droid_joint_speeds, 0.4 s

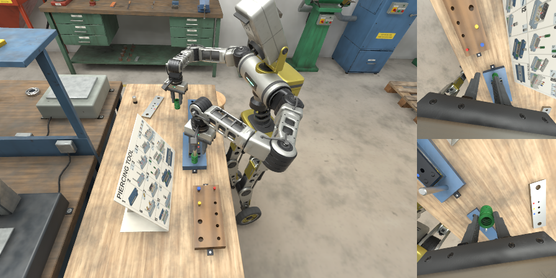R joints 72 48 -66 111 82 -104 7, 416 -199 174, 0 0 -100, 79 -61 0, 31. L joints 101 52 -89 108 99 -97 101, 419 219 244, 0 1 -100, 70 -71 0, 29. Torso joints 481. Base. Camera 607 769 921, -26 -64 -73, -95 32 5

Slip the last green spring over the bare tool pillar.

[0.39, -0.51, -0.38, 0.14, 0.22, 0.10, 0.41, 1.00, 0.01, 0.00, 0.01, 0.00, 0.01, -0.01, 0.00, 0.74, -0.005, 0.000, 0.000, 0.000]
